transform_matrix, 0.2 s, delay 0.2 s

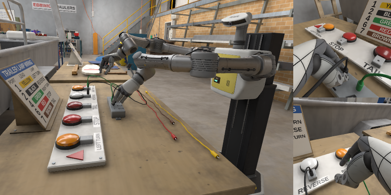R 813 -258 160, 40 29 -87, 69 -72 7, 12, tips 15 31 134, 17 71 135, 7 47 80, -11 44 71. L 784 42 60, 50 -29 -82, -51 -86 -1, 1, tips 16 -38 134, 18 -61 136, 7 -49 67, -11 -47 60. Base. Camera 909 984 370, -29 -91 -29, -96 28 5
right matrix: 0.609 0.686 0.397 0.813 0.628 -0.723 0.287 -0.258 0.484 0.074 -0.872 0.160; gripper: 0.012; thumb: 0.015 0.031 0.134; index: 0.017 0.071 0.135; middle: 0.007 0.047 0.080; ring: -0.011 0.044 0.071
left matrix: 0.701 -0.506 0.503 0.784 -0.416 -0.863 -0.288 0.042 0.579 -0.008 -0.815 0.060; gripper: 0.001; thumb: 0.016 -0.038 0.134; index: 0.018 -0.061 0.136; middle: 0.007 -0.049 0.067; ring: -0.011 -0.047 0.060
base: 0.000 0.000 0.000

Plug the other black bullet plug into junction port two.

right matrix: 0.610 0.687 0.396 0.814 0.628 -0.723 0.287 -0.258 0.484 0.073 -0.872 0.159; gripper: 0.013; thumb: 0.015 0.030 0.134; index: 0.016 0.071 0.135; middle: 0.006 0.047 0.079
left matrix: 0.704 -0.506 0.498 0.784 -0.418 -0.862 -0.286 0.042 0.574 -0.006 -0.819 0.051; gripper: 0.000; thumb: 0.019 -0.066 0.123; index: 0.023 -0.033 0.122; middle: 0.007 -0.048 0.068; ring: -0.011 -0.046 0.060
